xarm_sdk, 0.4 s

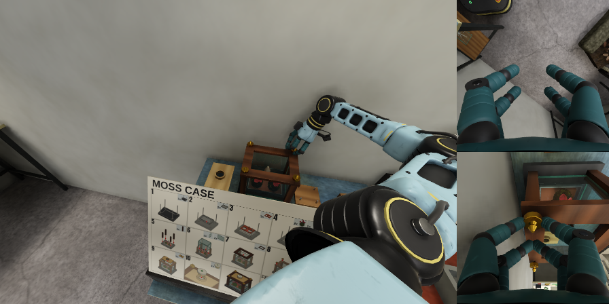R 361 -592 209, 27 21 -94, -61 79 0, 19, tips 19 -17 129, 19 18 130, -19 5 127, -19 -5 127. L 444 392 297, 1 0 -100, 10 100 0, 36, tips 19 26 131, 19 -26 131, -19 -26 131, -19 26 131. Base. Head -39 44. Camera 116 -52 699, 56 -45 -70, -62 -78 0
right.set_servo_cartesian([361.4, -591.7, 208.9, -179.7, 20.0, -142.1])
right.set_gripper_position(143)
right.move_thumb(18.7, -17.3, 129.5)
right.move_index(18.6, 17.7, 130.0)
right.move_middle(-18.6, 5.1, 126.8)
right.move_ring(-18.6, -4.9, 126.8)
left.set_servo_cartesian([443.8, 392.2, 297.3, 180.0, 0.3, 174.4])
left.set_gripper_position(271)
left.move_thumb(18.8, 25.6, 131.2)
left.move_index(18.6, -26.2, 131.0)
left.move_middle(-18.6, -26.1, 131.3)
left.move_ring(-18.6, 25.7, 131.0)
base.move(0.0, 0.0, 0.0)
head.move(-38.7, 44.1)

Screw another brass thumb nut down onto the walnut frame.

right.set_servo_cartesian([364.8, -601.9, 208.9, -179.6, 19.9, -181.5])
right.set_gripper_position(29)
right.move_thumb(18.7, 6.4, 118.6)
right.move_index(18.6, -17.3, 110.0)
right.move_middle(-18.6, -19.7, 110.0)
right.move_ring(-18.6, 19.9, 109.9)
left.set_servo_cartesian([443.8, 392.1, 297.3, 180.0, 0.3, 174.4])
left.move_thumb(18.8, 25.6, 131.1)
left.move_index(18.6, -25.8, 130.9)
left.move_middle(-18.6, -25.9, 131.2)
left.move_ring(-18.6, 25.3, 130.9)
base.move(-0.1, -0.1, 0.0)
